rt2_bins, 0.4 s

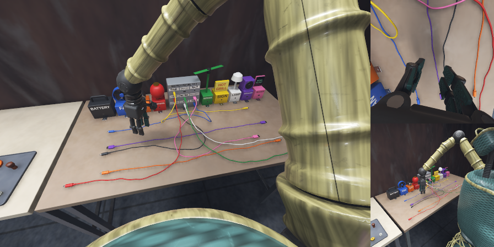R 642 77 100, 2 4 -100, -89 46 0, 46. Base. Head -13 44. Camera 130 -18 590, 70 -16 -70, -22 -98 0

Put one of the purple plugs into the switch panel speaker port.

0 126 185 114 129 127 187 150 128 128 128 128 128
